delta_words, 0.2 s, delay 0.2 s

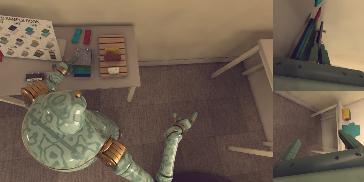R 406 897 90, 65 53 54, 51 -84 20, 110. L -354 1045 525, 53 14 84, 9 -99 11, 6. Base. Camera 1102, 10 96 26, 100 -10 0

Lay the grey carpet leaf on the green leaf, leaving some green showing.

R right 0 L up 1 open 20 B500500500
